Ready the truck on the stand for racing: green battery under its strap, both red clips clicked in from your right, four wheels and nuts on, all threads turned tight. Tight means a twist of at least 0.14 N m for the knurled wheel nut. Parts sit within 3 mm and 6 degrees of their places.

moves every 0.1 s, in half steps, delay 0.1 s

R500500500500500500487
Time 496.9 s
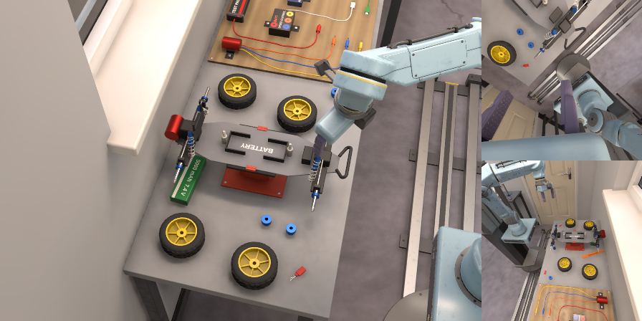C556 R548734424500597522572484568072e626692432

R487514506508508503500
R466536516518520505500
R441550529530532509500
R424552541540542516500e420512487
R416548546544546521500e409520487
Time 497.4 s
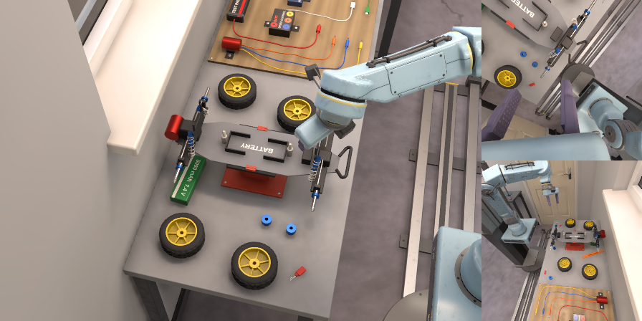C556 R539742429501592538584478550059e619692430

R413542546546544525500e404526483
R411538543548542529500e400532481
R409536539548540533500e397540479
R413534535543534533500e404542479
R423530527537526528500e418544480
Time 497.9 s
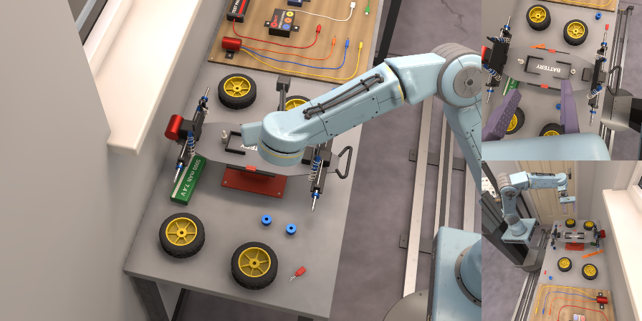C556 R513754441504566575600492502059e588702424

R449520517524514518500
R476508508511506509500
hold
hold
R498502499
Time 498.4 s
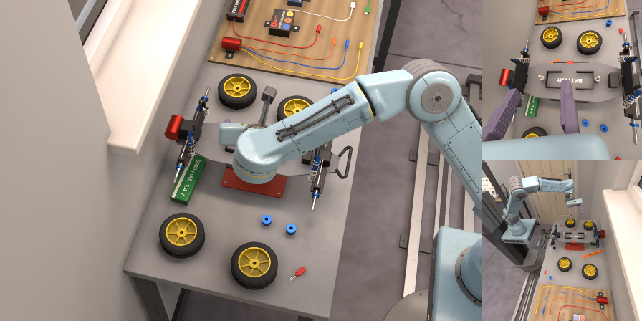C556 R507756444504558581600501494059e581706422

B500496500
B500484500
B500469500
R501500506500500500500 B500456500
R501500503 B500448500
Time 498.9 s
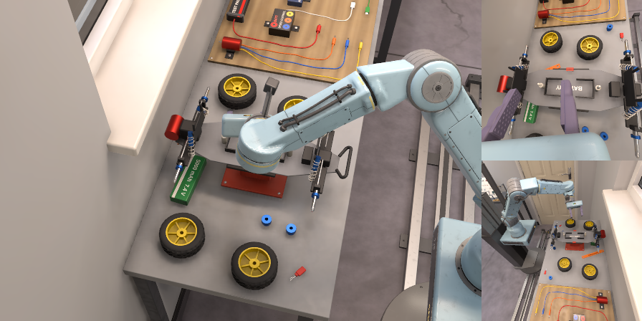C556 R509756455504558581600501494059e584706433

B500446499
B500448499
B500455500
B500466500
B500481500
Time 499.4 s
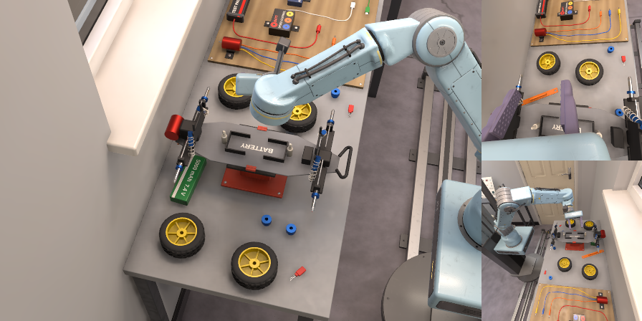C556 R516756479504558581600501494059e590706455

hold
hold
hold
hold
hold
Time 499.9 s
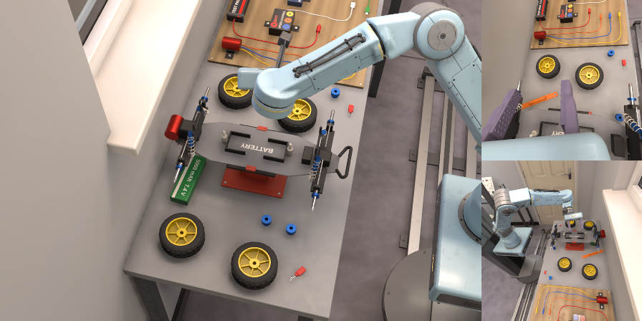C556 R517756481504558581600501494059e591706460

hold
R503502469488486497500
R507506438473472494500
R509508420462460492500e537492531
R507514414458452492500e537502545
R506516409457446496500e535512553
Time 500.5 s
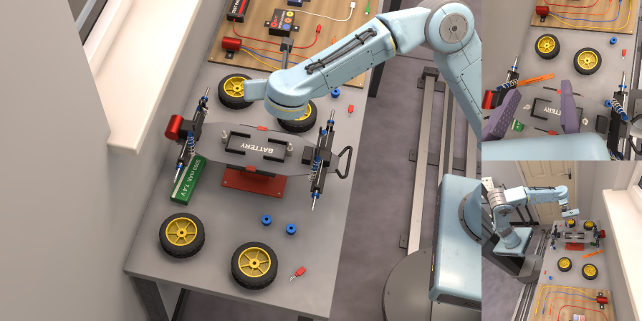C556 R518757470493571570599498513059e596705463

R507516404458444499500e525522557
R503520400460442500500e513536561
R501520398463444505500e501546558
R500518403469450508500e491548547
R498516418476460508500e485544535
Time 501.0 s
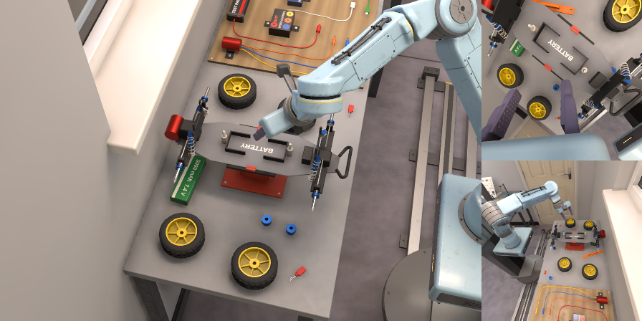C556 R519762441465590524577513563059e601714479

R496510450485478505500e485530519
hold
R501502498498498499500
hold
hold
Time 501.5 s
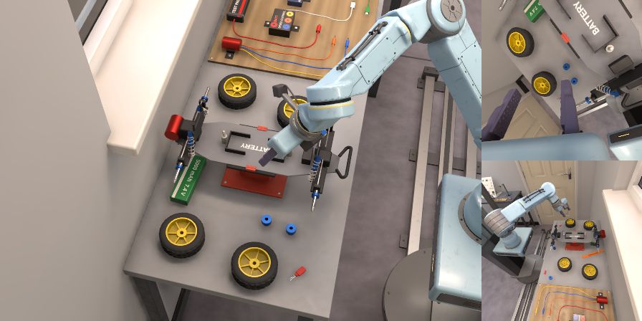C556 R519764433460591511567521572059e599717482

R484528499507502500513
R467560500518504497500
R453584496529506495500e434510448
R451592495538508496500e420516432
R449600498545510493500e411522417
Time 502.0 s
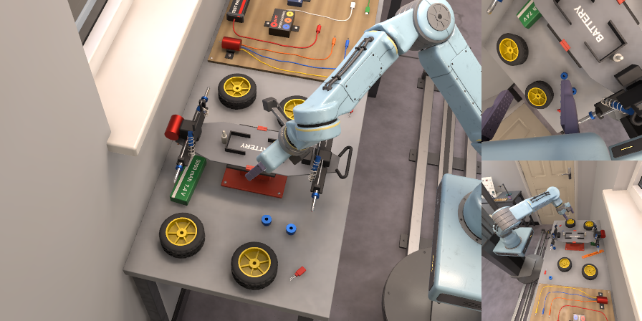C556 R511778432463589526569508572072e586720472

R447602504549512491500e407530405
R449598517550512492500e411542402
R448592529551512490500e417554407
R450574537549512491500e429558414
R456550536541510491500e447552430
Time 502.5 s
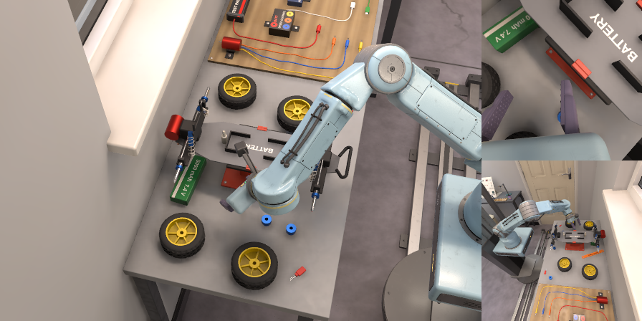C556 R499802436474573563575474561072e567729452

R462524530525506495500
R462508523
R464498520
R467500514
R480500509
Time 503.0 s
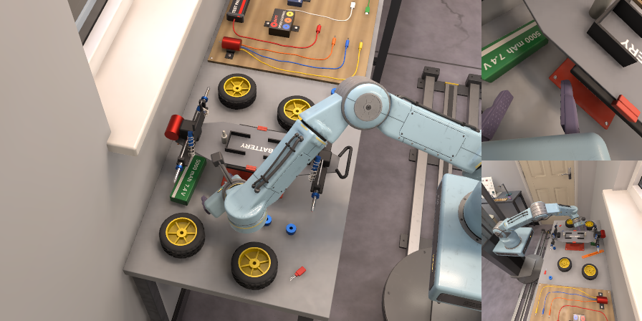C556 R488808443481560577576460550072e559738441

R492500505
hold
R500500500
hold
hold
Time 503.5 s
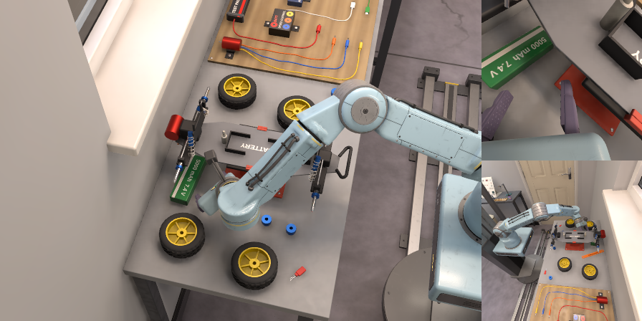C556 R485809444480560577576460551072e558739441

R486500507
R471500515
R466502516
R470502514e492526502
R474502512e491524499
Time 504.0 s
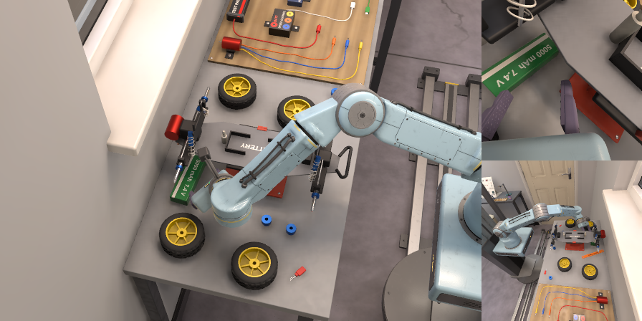C556 R480809447480560577576460551072e557742440

R475502513
R477500509
R480500509
R486502507
hold
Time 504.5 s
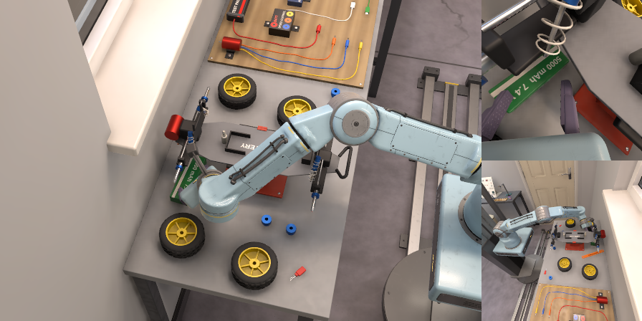C556 R474809450480560577576460551072e554748438

hold
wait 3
R500502500
R500504500
R500506500
R500506500
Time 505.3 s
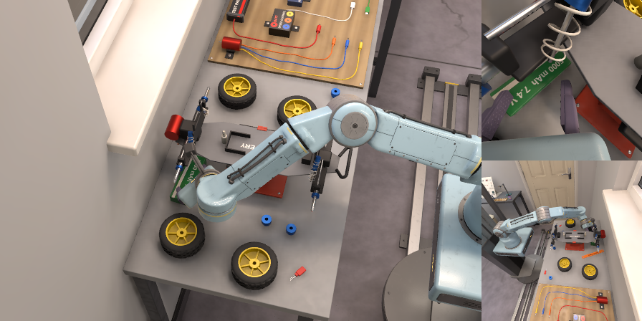C556 R473810450480560577576460551072e554748438

R500506500
R500506500
hold
R500506500
R500500500
hold
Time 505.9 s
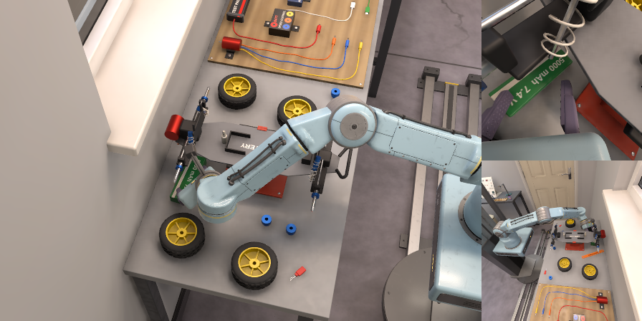C556 R473811450480560577576460551071e554749438

hold
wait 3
R501504498
R501508498
R504508498
R508506495499498497500
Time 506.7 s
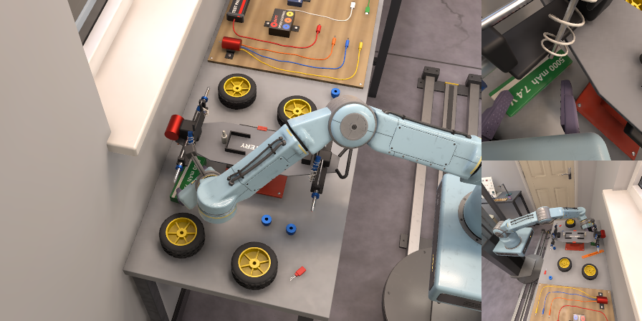C556 R473811450480560577577461551071e554749438

R514506493
R519506493
R523506491
R524506489
R528506487
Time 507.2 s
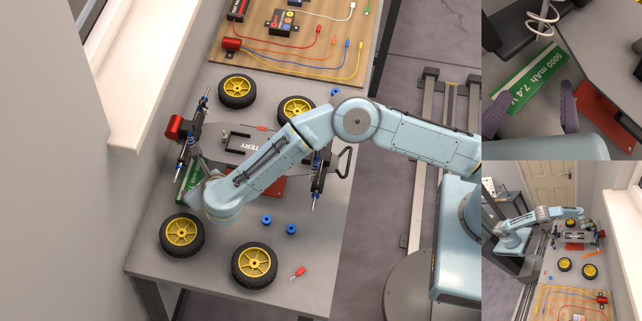C556 R477811448479560577577461551071e555746439

R529506488
R530506486
R530506486e506490506
R530506486
R529506488
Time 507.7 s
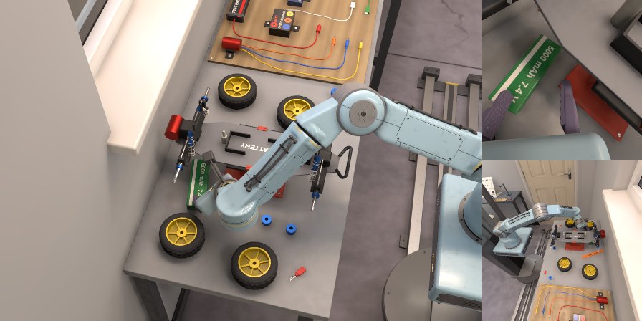C556 R484811444479560577577462551071e557741441

R529506488
R526504488
R524504489
R521506490
R516506494
